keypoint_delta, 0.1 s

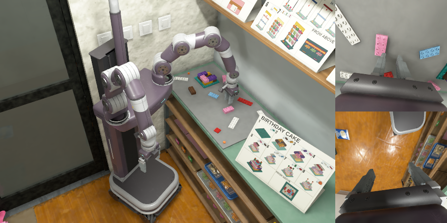R -105 1266 928, 0 100 0, 61 0 79, 94. L 358 1345 1457, 0 100 1, -46 -1 89, 31. Base. Camera 2231, -1 70 71, 100 2 0

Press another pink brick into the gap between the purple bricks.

R500500500500500500500500500 L509506472501500497501499497
